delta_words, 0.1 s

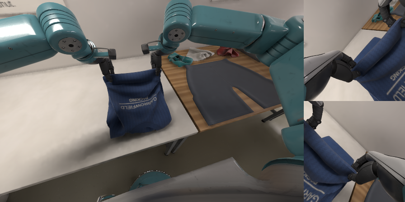R 23 279 385, 2 100 -7, -27 7 96, 3, tips 16 38 125, 23 56 125, 9 55 127. L -177 279 336, 0 100 -7, 10 -7 -99, 2, tips 19 -43 123, 23 -61 125, 5 -61 124. Base. Head -15 52. Camera 1281, 0 79 61, 100 0 0

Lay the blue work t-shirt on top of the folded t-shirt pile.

R left 2 down 5 away 7 tipaway 0 close 3t504537480i497480490m496484491 L left 2 down 5 away 6 tipaway 0 close 2t501469482i496521491m500509496 B500500500
